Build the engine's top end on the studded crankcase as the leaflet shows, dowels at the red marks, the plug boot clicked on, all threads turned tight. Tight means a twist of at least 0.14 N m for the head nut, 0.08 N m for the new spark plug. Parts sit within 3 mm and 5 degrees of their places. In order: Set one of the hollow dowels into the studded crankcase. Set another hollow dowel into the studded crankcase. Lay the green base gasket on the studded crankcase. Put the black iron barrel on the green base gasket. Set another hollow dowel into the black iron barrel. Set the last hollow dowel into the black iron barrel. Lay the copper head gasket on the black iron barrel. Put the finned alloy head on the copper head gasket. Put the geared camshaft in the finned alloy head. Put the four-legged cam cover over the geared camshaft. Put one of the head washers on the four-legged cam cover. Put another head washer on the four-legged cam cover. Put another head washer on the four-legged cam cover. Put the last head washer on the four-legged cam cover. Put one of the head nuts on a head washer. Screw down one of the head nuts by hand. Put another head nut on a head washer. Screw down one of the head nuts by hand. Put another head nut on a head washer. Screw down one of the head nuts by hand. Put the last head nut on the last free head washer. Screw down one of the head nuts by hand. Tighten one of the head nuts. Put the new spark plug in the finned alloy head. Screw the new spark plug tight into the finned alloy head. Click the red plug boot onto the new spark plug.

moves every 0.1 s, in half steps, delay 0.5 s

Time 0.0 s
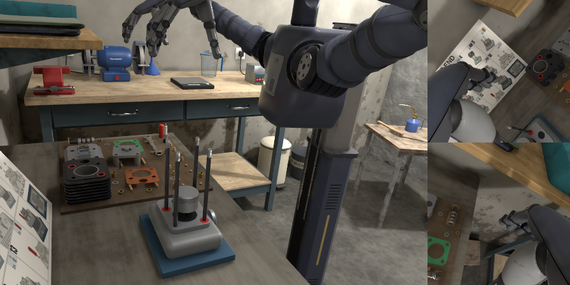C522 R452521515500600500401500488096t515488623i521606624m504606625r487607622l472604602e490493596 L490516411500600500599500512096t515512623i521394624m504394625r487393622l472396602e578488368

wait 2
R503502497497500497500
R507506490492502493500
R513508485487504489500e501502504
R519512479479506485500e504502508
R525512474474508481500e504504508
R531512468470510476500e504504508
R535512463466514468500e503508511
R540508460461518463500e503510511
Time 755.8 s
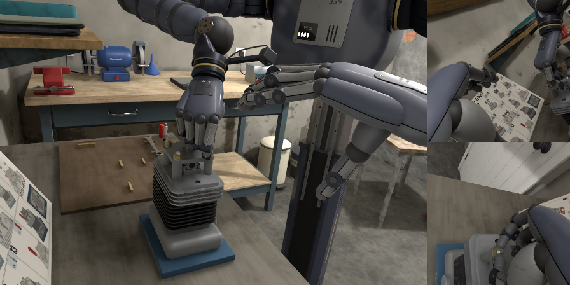C522 R503557385502600500483500401001t515535606i519558608m507545562r490543555l478542551e454491469 L524529333449576540560565453096t515512623i521394624m504393625r487393621l472397603e613525355

R492500506501516503500
hold
hold
Rt506510495i501489493
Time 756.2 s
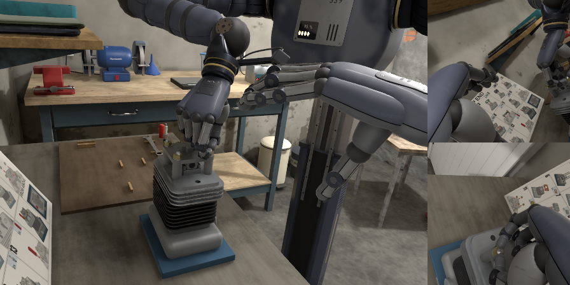C522 R503557385501600500455500411001t515535606i519558608m507545562r490543555l478542551e456493464 L524529333449576540560565453096t515512623i521394624m504393625r487393621l472397603e613524355

Rt502505498i500495497
Rt500499500i501500500
Rt500498500i501502500
Rt500496501i500503500
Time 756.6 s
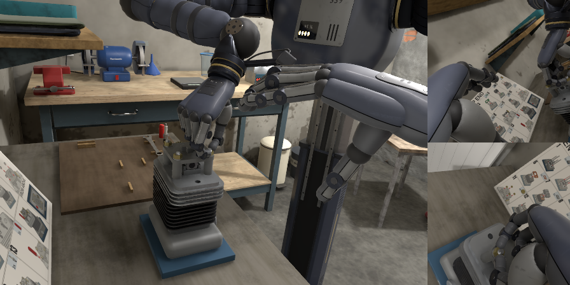C522 R503557385501600500444500417002t514535606i519558608m507545562r490543555l478542551e458494461 L524529333449576540560565453096t515512623i521394624m504393625r487393621l472397603e613524355

Rt500496500i499505500
Rt501495500i499508500m500499504r500499502l500499501
Rt502497500i497509500m500498507r500498506l501498505
R491498501499502502500i497509501m500499509r500499504l500498503
Rt502500501i497508501r501497504l501498505
Ri496508501m500501504r501498504l500499504
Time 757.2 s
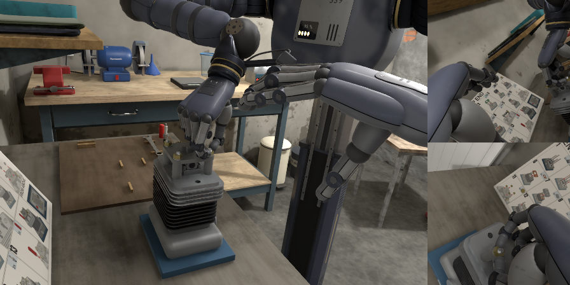C522 R503557385501600500444501417005t514532606i520559608m507545562r490543555l478542551e458494461 L524529333449576540560565453096t515512623i521394624m504393625r487393621l472397603e613524355

Rt501500500m500500503
R485496500i496508502r500500502
Ri495509502r500500502l501500502
Rr499501502
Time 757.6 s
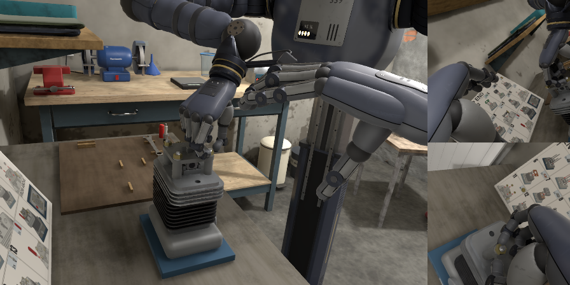C522 R504558386501600500444500417010t516528606i519563607m507543571r490541560l478540554e458494461 L524529334449576540560565453096t515512623i521394624m504393625r487393621l472397603e613524355

hold
Ri495509503
hold
Ri495510503
Ri495510503
hold
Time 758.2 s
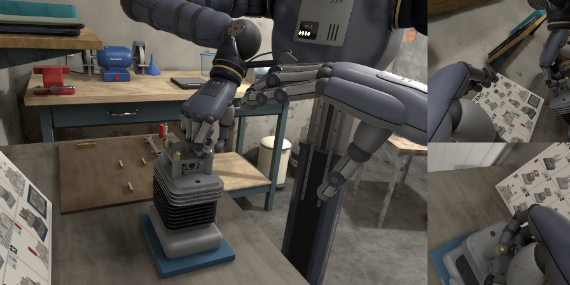C522 R504558386502600499444501417010t517528606i518564606m507543574r491539565l479539559e458495462 L524529333449576540560565453096t515512623i521394624m504393625r487393621l472397603e613524355

hold
Ri495511503
Ri495511504
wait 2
R482498497501472504500i498505502
R483498495501442504500e478476537
R487498494501430504500e477470539
R490496493501432504500t500504500i498504502e484474531
R495496494501456503500t500505500i500501500e493480515
R501498496499484502500
Rt500503500
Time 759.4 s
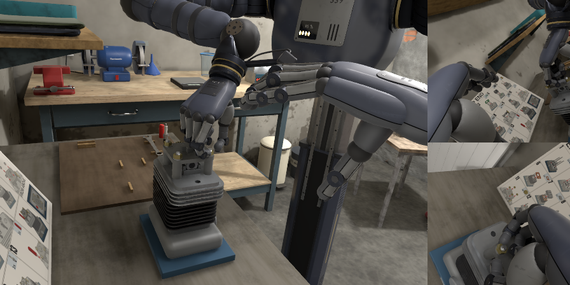C522 R504557386502600499451500413010t517528606i518564607m507543574r490540566l479539560e457494464 L524529334449576540560565453096t515512623i521394624m504393625r487393621l472397603e613524355

Rt500501500
hold
hold
Rt500501500
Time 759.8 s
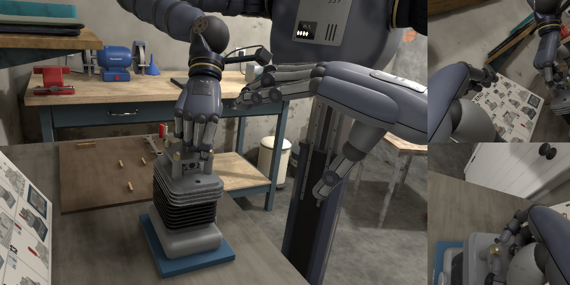C522 R502557385501600500493500400009t517531606i517568609m507543574r490540566l479539560e453489470 L523529334449576540560565453096t515512623i521394624m504393625r487393621l472397603e613524355

hold
hold
Rt500499499i500497499l500500499
Rt501505496i501491496m500500498r500500498l500500498
